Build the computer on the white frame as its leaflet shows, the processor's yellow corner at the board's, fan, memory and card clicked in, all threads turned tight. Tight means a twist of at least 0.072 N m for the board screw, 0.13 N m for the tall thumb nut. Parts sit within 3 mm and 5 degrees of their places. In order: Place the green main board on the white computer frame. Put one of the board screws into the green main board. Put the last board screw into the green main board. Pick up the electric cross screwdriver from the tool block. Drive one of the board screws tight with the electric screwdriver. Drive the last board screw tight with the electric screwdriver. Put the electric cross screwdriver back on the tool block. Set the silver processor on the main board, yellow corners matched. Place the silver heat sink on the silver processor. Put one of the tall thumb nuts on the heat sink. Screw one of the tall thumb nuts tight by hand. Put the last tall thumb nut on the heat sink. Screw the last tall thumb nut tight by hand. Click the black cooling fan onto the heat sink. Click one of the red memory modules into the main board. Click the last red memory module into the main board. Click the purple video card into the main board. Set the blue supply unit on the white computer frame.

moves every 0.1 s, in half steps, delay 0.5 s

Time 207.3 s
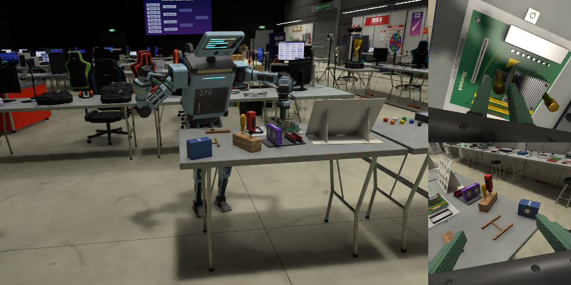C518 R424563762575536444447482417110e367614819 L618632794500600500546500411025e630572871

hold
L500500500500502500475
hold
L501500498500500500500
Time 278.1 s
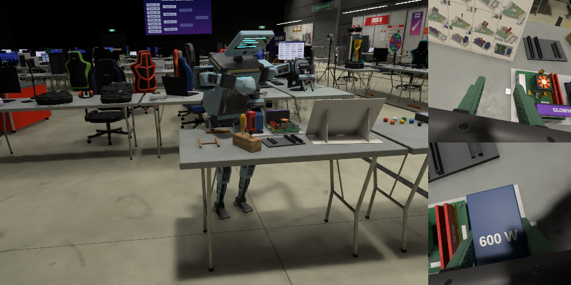C518 R570626782506588452401500487063e520558750 L666585812502567426400500497046e659552930

R500504503
R500504503
R499506502
R499506502
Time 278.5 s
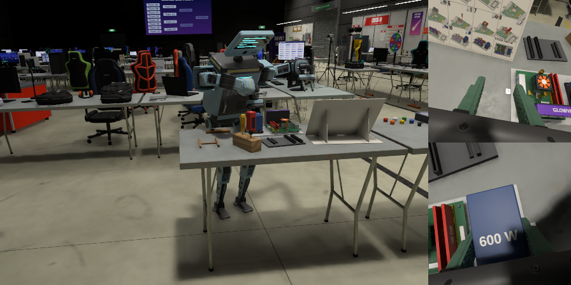C518 R569628781507587452401501487063e519559749 L666585812502567426400500497046e659552930

R500504500
R502502501
R500504503
R499504502
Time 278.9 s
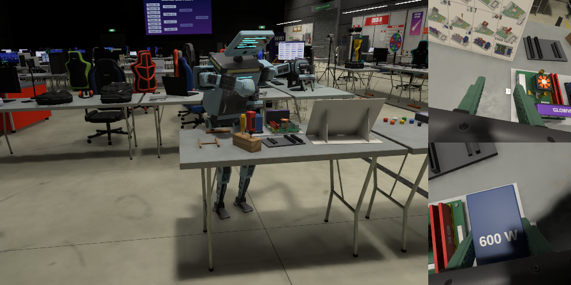C518 R569630781507588452401501487063e519561749 L666585812502567426400500497046e659552930

R499502502
hold
hold
R500502500498500499516
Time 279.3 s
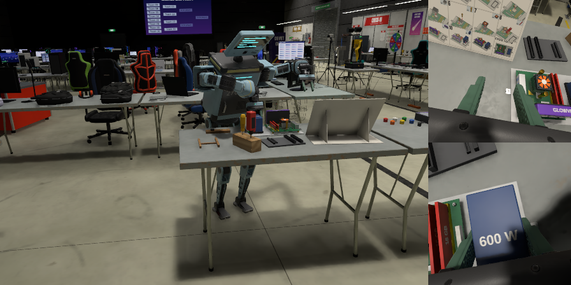C518 R569632781507588452401501487063e520562750 L666585812502567426400500497046e659552930

hold
hold
hold
R500496500
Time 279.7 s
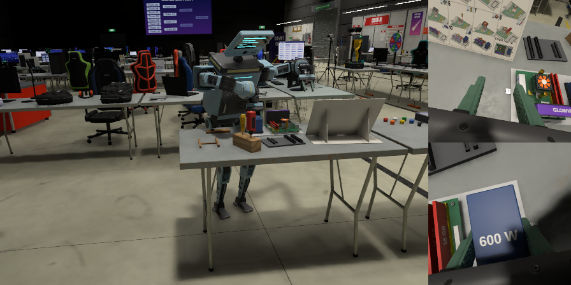C518 R569633781507588452401501487063e520563750 L666585812502567426400500497046e659552930

R500482500
R500470500
R500462500e497472500
R500458500e496468499
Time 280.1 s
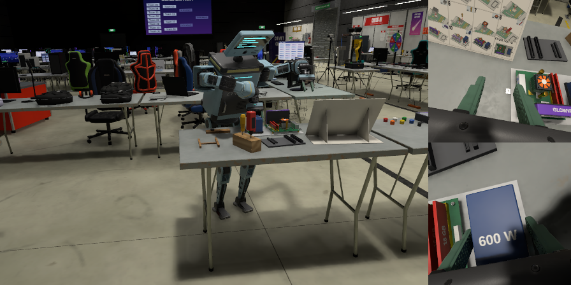C518 R569633781507587452401501487079e520563750 L666586813502567426400500497046e659552930

R500452500e493468497
R500448500e493468499
R500440497e492444504
R497432487500496500500e481424505
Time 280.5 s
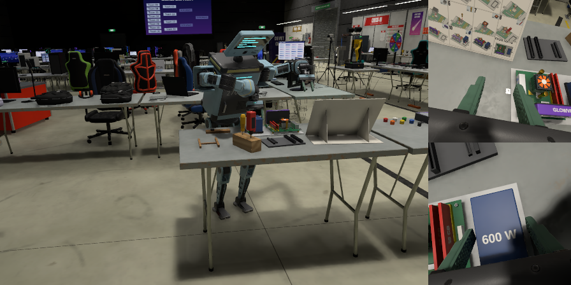C518 R569627781507587452401501487079e519559749 L666585813502567426400500497046e659552930

R491426470497492500500e458432494 Le500506500
R482422452496488499500e436448484
R469430436493484499500e413458481
R458434428491482498500
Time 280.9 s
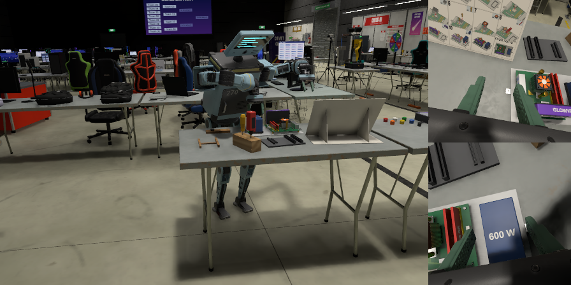C518 R569614781507587452401501487079e518550750 L666585812502567426400500497046e659552930

R448446427491480498500
R443452428491480498500
R437460428491480498500
R431464429491480498500
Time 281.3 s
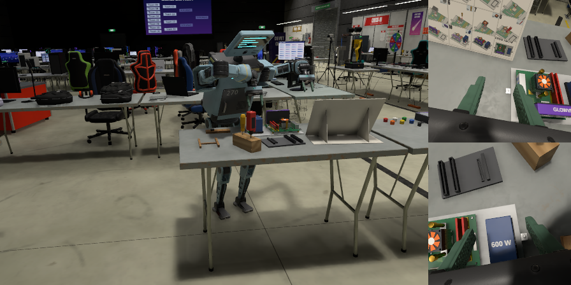C518 R564598769513585449403501477079e504537747 L666585813502567426400500497046e659552930

R426468432491480498500
R424472435493480497500
R420476440493482497500
R417480443493482497500
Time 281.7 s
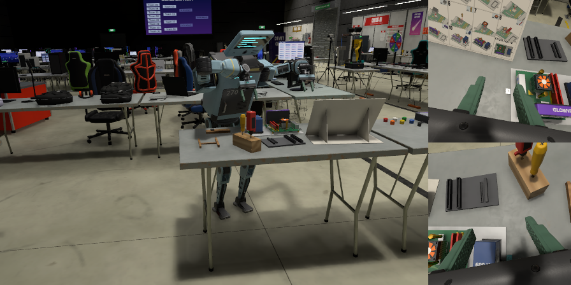C518 R551588754523582447408501462079e476535744 L666586813502567426400500497046e659552930

R416482445493480497500
R412484449491478495500
R408488454491478495500
R408490458494480495500
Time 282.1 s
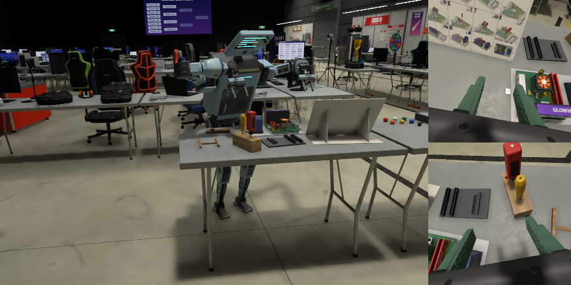C518 R534582740533578446414501448079e445542750 L666585812502567426400500497046e659552930

R407496466494478495500
R409502473492478494500
R417512484492480494500e451540592
R434522493494482495500e466538573 Le501504498
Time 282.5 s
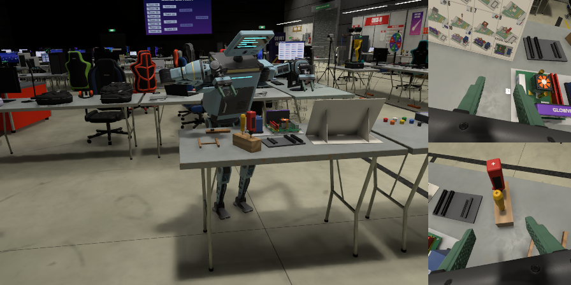C518 R517579730543573448423500437079e418553767 L666585812502567426400500497046e659552930

R457532499497488497500
R477532502498494499500
hold
hold
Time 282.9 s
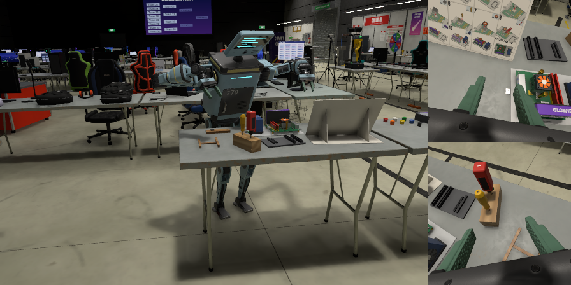C518 R496580724556568452435500424079e404563789 L666586813502567426400500497046e659553930

hold
hold
R500502500
hold
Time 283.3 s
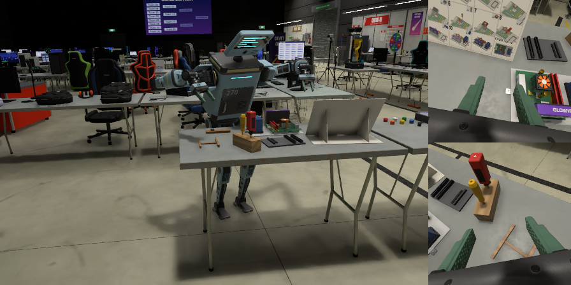C518 R492585724559567454438500422079e401567797 L666585813502567426400500497046e659553930

hold
hold
hold
hold
hold
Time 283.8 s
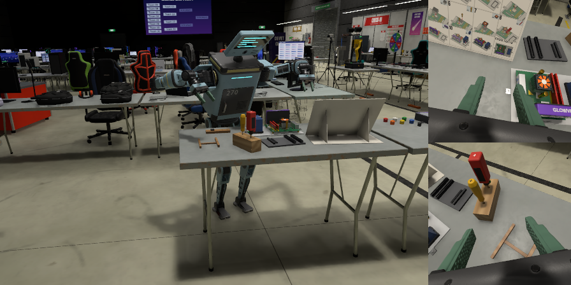C518 R492585724558567454438500422079e401567796 L666585813502567426400500497046e659553930

hold
hold
hold
hold
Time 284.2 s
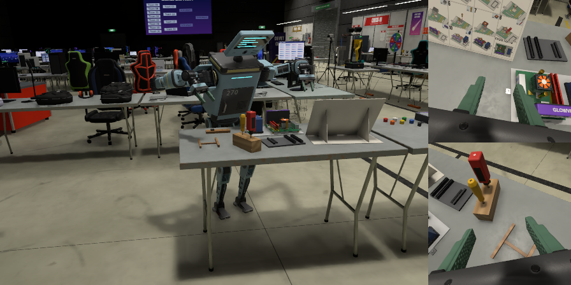C518 R492585724558567454438500422079e401567796 L666585813502567426400500497046e659553930

hold
hold
hold
